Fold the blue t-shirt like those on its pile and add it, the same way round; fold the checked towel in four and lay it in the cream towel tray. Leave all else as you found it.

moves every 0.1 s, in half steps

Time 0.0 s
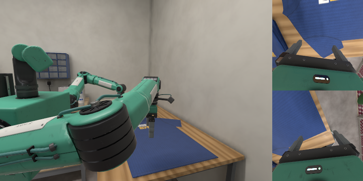C509 R515569393500600500500500400110e483526306 L467591513500600499500499400110e380515539

R498498498 L498498498
R498498496
R498498494 L498498494 B500501501
R497498488 L501498490 B500502502
R497498486500502500500 L503498488500502500500 B500504503
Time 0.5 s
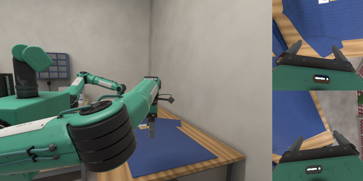C509 R515569392500600500500500400110e483526305 L467591513500600499500499400110e380515540

R497498482 L503498484 B501505503
R498500478500502500500 L504498480 B501506504
R498500474 L508498477500502500500 B501507505
R496498470500502500500 L508498473500504500500 B500508506
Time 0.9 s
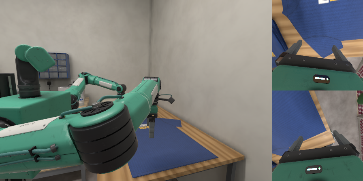C509 R515569392500600500500500400110e484527305 L467591513499600499500499400110e381517543

R495496465500502500500 L508498471 B500509507
R495498461500504500500 L508496469500502498500 B501510508
R497498460 L511496465500504498500 B501511508
R499500458500504500500 L513500463500504500500 B501512508
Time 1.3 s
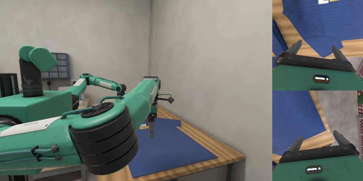C509 R515569392500600500500500400110e484527305 L467590513500600499500499400110e383519549

R498498454500504500500 L511500461500504500500 B501513509
R494498449500504500500 L511496457500504500500 B501513510
R496498448500504500500 L514496455500504500500 B501514511
R496498444500504500500 L516498451500504500500 B501515511
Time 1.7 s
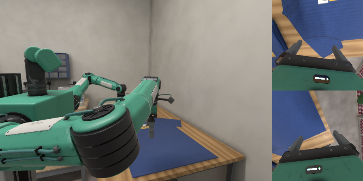C509 R515569392500600500500500400110e484528305 L467590513500600500500500400110e386516554

R496498444500504500500 L518498451500506500500 B501515512
R496498444500506500500e482500452 L516498451 B502515512
R495498439500506500500 L516498447498504498500 B502516512
R497498438500504500500 L518498447500506498500 B501517512
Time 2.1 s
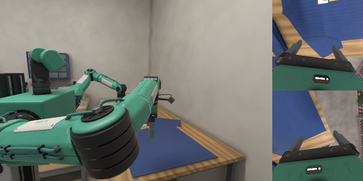C509 R515569392500600500499500400110e484529305 L468590512500600500500500400110e390508557

R495500439500504500500 L518498447500506500500 B501517513
R495498439500506500500 L516496445500506500500 B501517513
R497498438500506500500 L518498445498506498500 B502517513
R497498436500506500500 L518498445498504498500 B502518512
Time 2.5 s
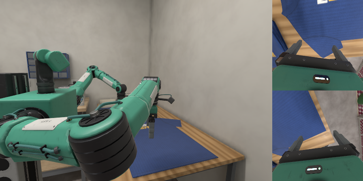C509 R515569391500600500500500400110e483531305 L467590512500600500500500400110e395500560

R495498437 L518498447500504500500 B501518512
R495498439500504500500 L518498447500506500500 B501517513
R495498439500506500500e471502456 L516498447500506500500 B501516513
R497498440500506500500 L516498447498506500500 B501516512
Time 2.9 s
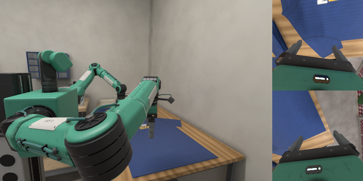C509 R515569391500600500500500400110e480532306 L467590512500600500500500400110e400495562

R497498442500504500500 L516498447 B501517512
R494498445500504500500 L516498451500504498500 B502516512
R496500448500504500500 L516500455500506500500 B502515511
R498500448500504500500 L516500455 B501514511
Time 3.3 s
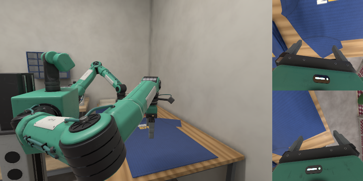C509 R515569391501600501500501400110e478534308 L468591512500600500499500400110e404491563

R498498450500506500500 L515498457500504500500 B501514511
R494496453 L511498459500504498500 B501514510
R495498458498504500500 L511498463498504498500 B501513509
R497498460 L511498465498504500500 B501511508
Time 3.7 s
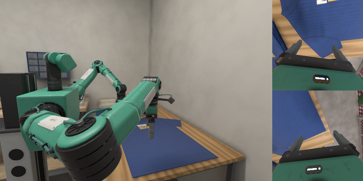C509 R515569391500600500500500400110e475536310 L468590512500600499500499400110e406489565

R497498462500504500500 L510498469500504500500 B501510508
R497500464 L510498469 B501510507
R496500468500502500500e483500483 L508498473500502500500 B501509507
R498496476500502500500 L506500478e525508494 B500508506
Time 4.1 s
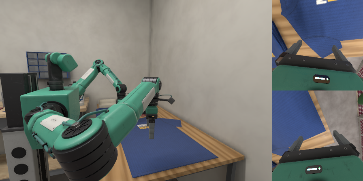C509 R515569391500600500500500400110e472537311 L468590512500600500500500400110e408487565

R498496480500502500500 L506500480500502500500e520516504 B500507505
R495498482 L503498484e518516505 B500505504
R497498484500502500500 L503498488500502500500e514512503 B501504503
R499500488 L503498490e510510503 B501503502
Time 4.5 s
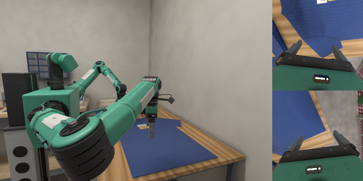C509 R515569391500600501500501400110e471538312 L467590512500600500500500400110e409490569

R498500494 L500500494
B500501501
hold
L498498500
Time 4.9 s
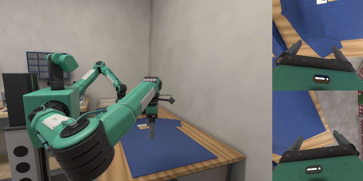C509 R515569391500600501500501400110e471538312 L468590512500600500500500400110e410490569

hold
R498498500
hold
hold
hold
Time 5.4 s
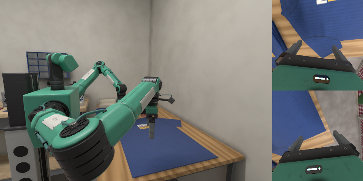C509 R515569391500600501500501400110e471538312 L468590512499600500500500400110e410490569

Le506528521
Le509556541
Le510570549
Le513574545
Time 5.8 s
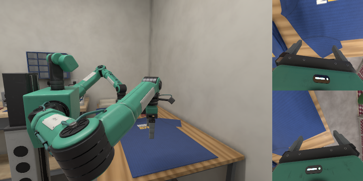C509 R515569391500600501500501400110e471538312 L468590512499600500500500400110e411500576

Le513574541
Le513574535
Le512574531
Le512574525
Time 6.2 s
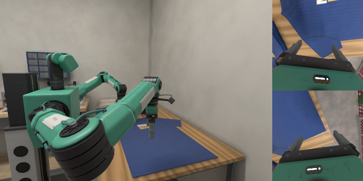C509 R515569391500600501500501400110e471538312 L468590512499600500500500400110e413515584

Le513566519
hold
hold
hold
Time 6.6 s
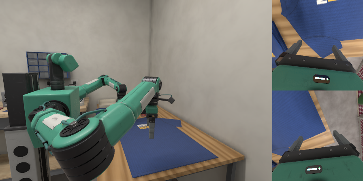C509 R515569391500600501500501400110e471538312 L468590512499600500500500400110e414523587

R498496500 L498496500
R498486500e504490502 L498488500e502494500
R498470502e502472502 L498472500e502478500
R498456502e504460504 L498456500e502464500
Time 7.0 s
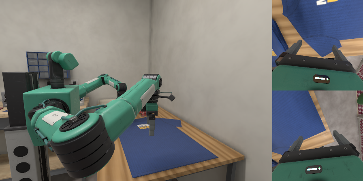C509 R515565391500600501500501400110e471535312 L468586512499600500500500400110e414521587

R496448500e504458504 L498448500e500456500
R498452500e504458504 L498452500e500458500
R498458500e504462502 L498460500e502462500
R498468502e502462500 L498468500e504466500
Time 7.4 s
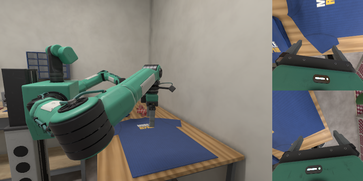C509 R515555391500600501500501400110e471526313 L468577512499600500500500400110e414512587

R498482502e502474500 L498482502e504478500
hold
L498500500
hold
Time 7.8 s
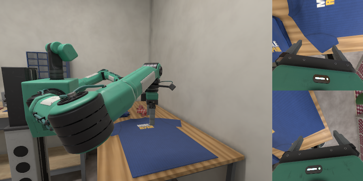C509 R515554391500600501500501400110e471523312 L468576512499600500500500400110e414509587

hold
hold
L498498502
L498498506
L497498510
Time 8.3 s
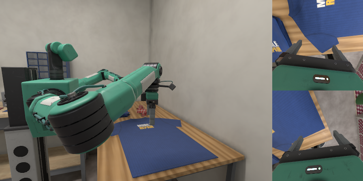C509 R515554391500600501500501400110e471523312 L468576512499600500500500400110e414509587

L497496516502498498500e492494501
L498496522504498498500e488486501
L498496528504498496500e484484501
L498496532504498496500e480486504
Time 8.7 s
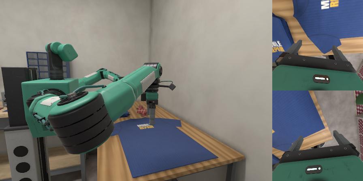C509 R515554391500600501500501400110e471523312 L468575517501600502501502400110e411507588

L497494540506498496500e475486506
L494494546506498496500e471484506
L494492548506498496500e467482507
L492492554506498496500e463482507
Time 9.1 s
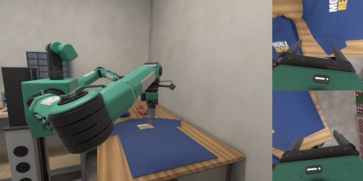C509 R515554391500600501500501400110e471523312 L467574527503600507503507400110e404503590

L490492557506496496500e459482507
L487492561506496496500e455482509
L485490565506496496500e451484508
L483490567506496496500e447486510
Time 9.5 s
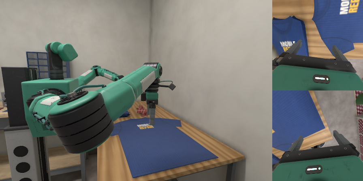C509 R515554391500600501500501400110e471523312 L465573539505599511505510401110e393499592

L479492569506496496500e443490510
L477494568506496496500e443490508
L473496568504496494500e437496507
L471498568e435500509
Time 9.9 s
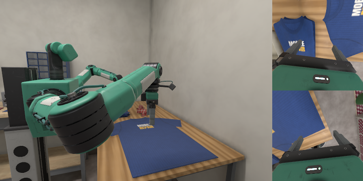C509 R515554391500600501500501400110e471523312 L460572555509599514509513401110e379498594

L467500566502498496500e435506509
L465504561500498496500e437510507
L464510555498498496500e437518507
L464514551498500496500e439524507
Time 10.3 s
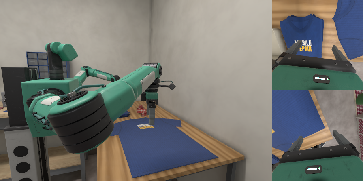C509 R515554391500600501500501400110e471523312 L453574568512598513510512401110e364501597

L465518543496502496500e441528505
L467522536494504496500e445534506
L470528528494504496500e451540506
L472534520492506493500e456544505
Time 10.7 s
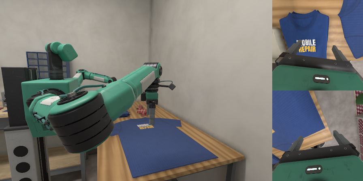C509 R515554391500600501500501400110e471523312 L447580576516598508508507401110e351510598

L479536510490510493500e461548505
L484536503490512493500e472552504
L488536499490512495500e478554504
R498498498 L492534495490512497500e488556505
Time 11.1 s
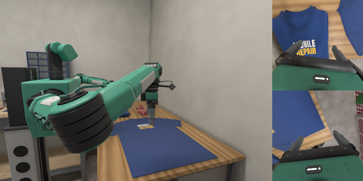C509 R515554391500600501500501400110e471523313 L444588576521598499499499400110e343522599

L497532490490514497500e496562506
L501532482490516497500e502564506
L508532475490518497500e509568509
L514532469490520497500e515572507
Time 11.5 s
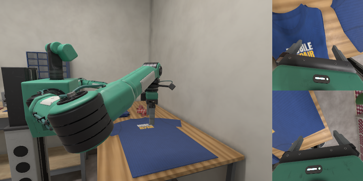C509 R515554391500600501500501400110e471523312 L446595572522597489486492401110e343533600

L521528464490522495500e526566506
L525526460492524495500e532558506
L528522454494528496500e542552505
L530518450494530496500e550546504
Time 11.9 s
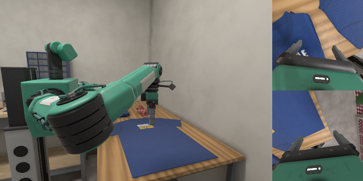C509 R515554391500600501500501400110e471523313 L450599565522596482472488405110e348544602

L498502504500500500500
L498500506
hold
hold
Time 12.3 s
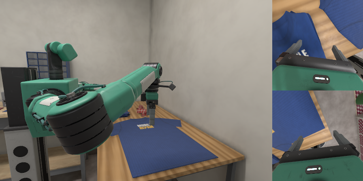C509 R515554391500600501500501400110e471523312 L450599566522596482472489405110e348544601

hold
L498500504
R498488504e502492502 L498494504e502496500
R498474504e502476502 L498478502e504482500
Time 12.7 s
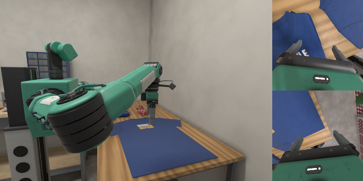C509 R515553391500600501500501400110e471523312 L450598566522596482472488405110e348544601

R496458502e502462502 L498460500e504468500
R496448498e502456502 L498446498e502460500
R498448498e504456502 L498446498e504460500
R498454498e504456502 L498454498e504460500
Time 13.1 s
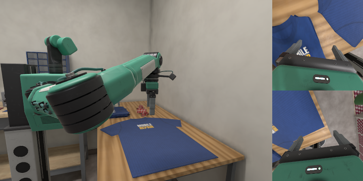C509 R515543391500600501500501400110e471514313 L450589566522596482472488405110e348535601

R498466500e500458500 L498466500e504462500
R498482500e500472500 L498480500e504476500
hold
L498500498
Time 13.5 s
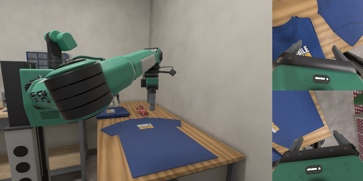C509 R515539392500600501500501400110e471508312 L450584566522596482472488405110e348529601

hold
hold
R498506498500508500460 L505498490504506500460
R500518498500516500460 L516498481506512502460
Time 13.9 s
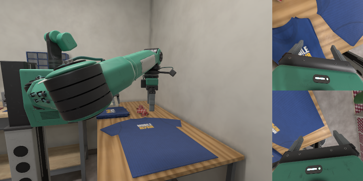C509 R515540391500600500496500400098e471508312 L451584565521596483469490406090e349530602

R502532498500526500460 L528500472506518504460
R504542498500534500463 L535500467508522507471
R504548498500538500500 L535500465510526507500
R502552496500538500500 L533500464512528505500
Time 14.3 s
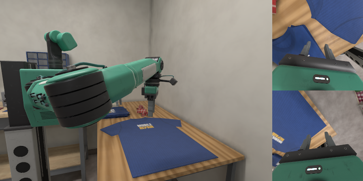C509 R516550391500600501471501404051e471511312 L458584559514598486454494411050e363544601

R502556498500536500500 L533504462510528505500
R495478514498488500500 L491504517498496500500
L493502515
R493468510500488498500
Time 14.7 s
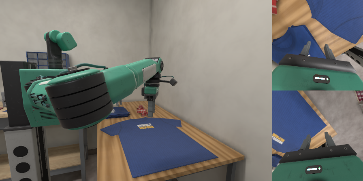C509 R516549392500600500473500404051e471511312 L457584560514598486455494411050e363545601

hold
hold
L498502504500500500500
Le500492502
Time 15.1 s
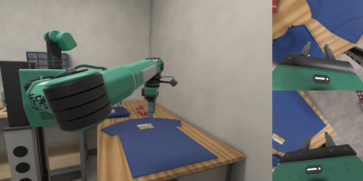C509 R516549391500600501472501404051e471512312 L457584559514598487455494411050e363545601

hold
Le504488502
hold
hold
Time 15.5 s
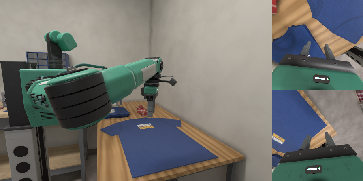C509 R516549391500600500472500404051e471512312 L457584560514598486455494411050e363542601

hold
L498498500
R498500500
hold
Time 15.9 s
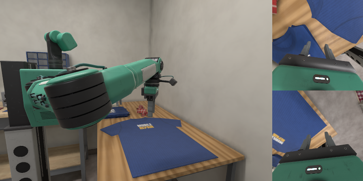C509 R516549391500600500472500404051e471512312 L457584560514598486455494411050e363542601

Le502492502
Le502480504
Le504472504
Le504470504
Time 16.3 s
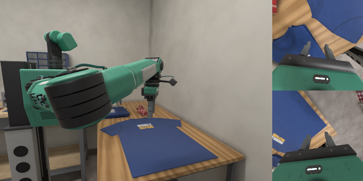C509 R516549391500600500472500404051e471512312 L457584560514598486455494411050e363538602

Le502474504
Le504478502
Le504478502
Le504478502
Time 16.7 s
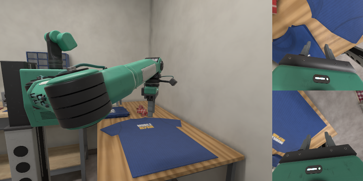C509 R516549392500600500472500404051e471512312 L457584560514598486455494411050e363533603

Le504478502
Le504478502
Le502482502
Le504480502
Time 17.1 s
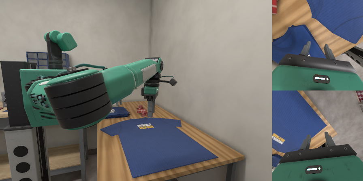C509 R516549391500600500472500404051e471512312 L457584560514598486455494411050e363528603

Le506476502
hold
L498498498e506484502
Re502500502 Le506478500
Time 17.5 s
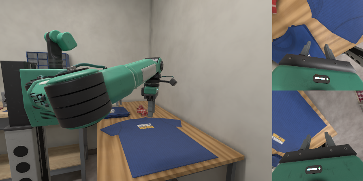C509 R516549391500600500472500404051e471511312 L457584560514598486455494411050e363524603

Le506476498
Le504480498
Le506478498
L498500498e508478499
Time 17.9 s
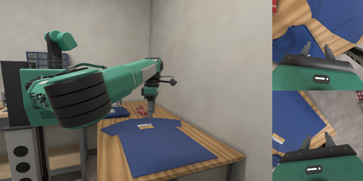C509 R516549391500600500472500404051e471511312 L457584560514598487455494411050e364519603

Le508480499
hold
L498498500
hold
hold
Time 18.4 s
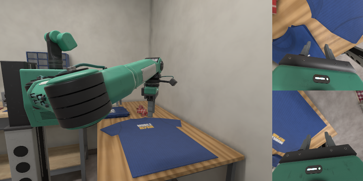C509 R516549392500600500472500404051e471512312 L457584560514598486455494411050e364517603

R498510498500508500500 L507498490502506500500
R500524498500516500500 L515500483504512502500
R502542498500526500500 L524502474506520504500
R504554498500532500500 L529502468508524505500
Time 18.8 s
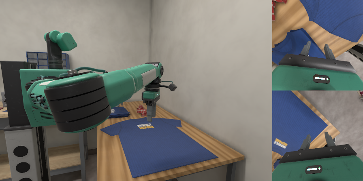C509 R517555391500600500459500409051e471513311 L461585556511599488446496416050e371515603

R504560498500536500500 L531504464510526505500e575472492
R504562498500536500500 L529506466510526505500e573476490
R502566498500536500500 L526508470510528505500e569482487
R502568498500536500500 L524512472510528507500
